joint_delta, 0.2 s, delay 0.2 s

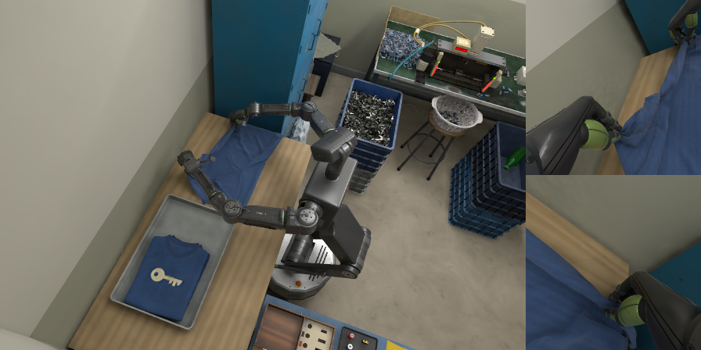R joints 73 47 -81 72 58 -48 35, 654 -317 838, 6 0 -100, 100 0 6, 0, tips 14 37 126, 21 52 126, 2 52 128, -13 47 121, -28 49 109. L joints 84 20 -84 49 96 -44 -17, 708 86 921, 13 -12 -98, -75 64 -18, 0, tips 14 -40 125, 22 -51 126, 3 -50 126, -13 -47 122, -28 -49 109. Torso joints 372. Base. Camera 50 928 2490, 16 -52 -84, -90 -42 9

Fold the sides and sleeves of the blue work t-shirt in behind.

R505508503513503490501499t505539480i498480490m503485492r500500500l500500500 L500500500499500500499500t505464481i496521490m501510494r500499500l500499500 B500500500
